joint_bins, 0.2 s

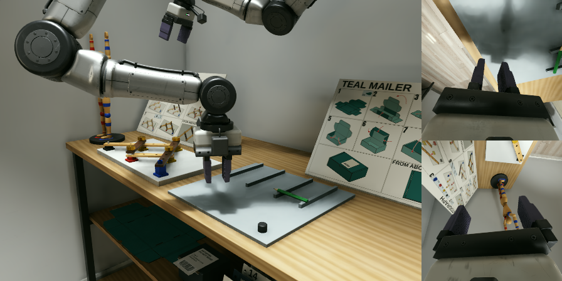R joints 54 -17 -57 73 39 -90 10, 494 237 396, 14 34 -93, -85 53 6, 94. L joints -16 36 -84 118 -13 -81 -86, -35 114 85, 0 0 -100, 11 -99 0, 28. Torso joints 543. Camera -702 146 336, 97 -3 -25, -3 -100 -1

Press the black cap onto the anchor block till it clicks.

128 128 128 128 128 128 128 255 114 108 120 110 109 125 141 76 128
